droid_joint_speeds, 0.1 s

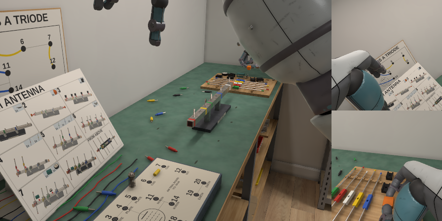R joints 28 70 -10 68 114 -57 -22, 635 -694 89, 2 51 -86, 100 -2 1, 8, tips 25 37 133, 26 76 135, 9 55 79. L joints 34 58 28 114 69 -78 1, 625 548 452, 42 -7 -91, -89 16 -42, 119, tips 21 14 152, 30 -130 154, 6 -130 154. Torso joints 509. Base. Camera 286 1056 498, 42 -83 -37, -89 -45 0

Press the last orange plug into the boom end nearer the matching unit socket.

[0.15, 0.22, -0.32, 0.63, -0.49, 0.39, 0.70, 1.00, -0.002, 0.010, -0.009, 0.000, -0.021, -0.010, 0.000, 0.000, 0.000, -0.02, -0.01, -0.01, 0.00, -0.01, 0.01, -0.01, 0.00, 0.000, 0.000, 0.000, 0.000, 0.000, 0.000, 0.000, 0.000, 0.000, 0.007, 0.000, 0.000, 0.00]
